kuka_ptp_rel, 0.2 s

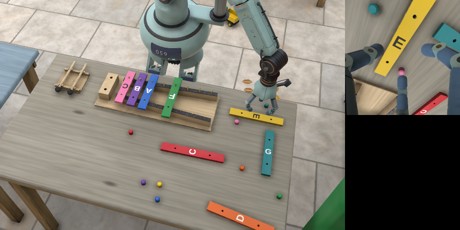R joints -55 43 90 -10 42 62, 297 461 75, 0 1 -100, 100 0 0, 64, tips 0 -40 147, 35 20 146, -35 20 146. Torso joints 264. Base. Camera 1268 356 1235, -58 -15 -80, -26 97 0

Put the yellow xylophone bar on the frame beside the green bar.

PTP_REL {A1 0.42, A2 2.74, A3 -0.44, A4 -0.43, A5 -2.29, A6 0.18}
GRIP(64.1)
